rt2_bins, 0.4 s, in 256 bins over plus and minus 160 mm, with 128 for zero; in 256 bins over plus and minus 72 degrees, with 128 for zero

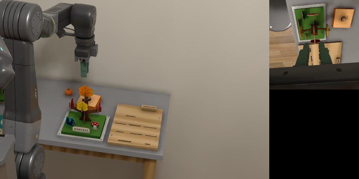R 472 -109 234, 0 0 -100, 100 -1 0, 20. Base. Camera -857 -395 1102, 82 6 -57, 12 -99 6

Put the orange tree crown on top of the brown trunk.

0 128 128 146 128 128 128 150 128 128 128
